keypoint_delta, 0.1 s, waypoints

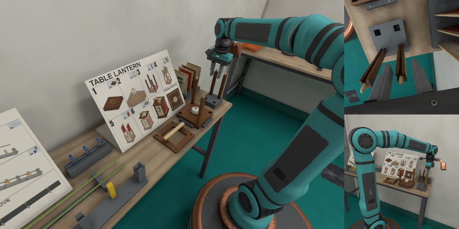R 249 439 831, 0 100 0, -76 0 65, 32. Base. Camera 1372, 4 66 75, 100 -6 0

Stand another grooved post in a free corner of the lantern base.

R501500500475499521523499480 B500500500
